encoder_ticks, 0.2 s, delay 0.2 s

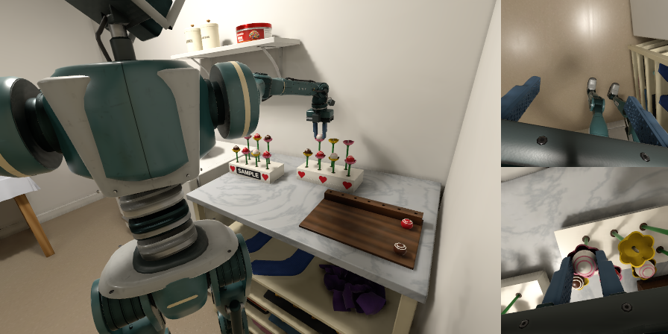R joints 94 30 101 58 -96 -75 -26, 355 -720 207, 6 -11 -99, -89 -46 0, 30. L joints 82 58 -73 97 -93 100 -142, 473 317 269, 0 0 -100, 0 -100 0, 110. Torso joints 487. Base. Camera -513 -33 508, 87 -32 -38, -38 -92 -8
3116,2391,3194,2710,954,1199,1758,30,2984,2712,1213,3153,992,3190,432,110,487,0,0,2048

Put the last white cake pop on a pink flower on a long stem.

3115,2391,3193,2710,953,1198,1758,40,2984,2712,1213,3153,992,3190,432,110,487,0,0,2048
